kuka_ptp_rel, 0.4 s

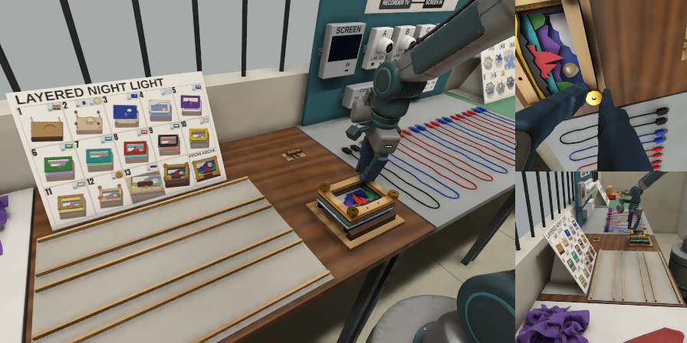R joints 2 8 124 -3 40 101, 463 -25 82, 13 -4 -99, 97 -19 13, 22. Torso joints 30. Base. Camera -65 399 503, 78 -21 -59, -22 -97 5

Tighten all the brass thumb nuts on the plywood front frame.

PTP_REL {A1 -1.37, A2 0.70, A3 -0.96, A4 -5.08, A5 2.67, A6 34.47}
GRIP(0.0)
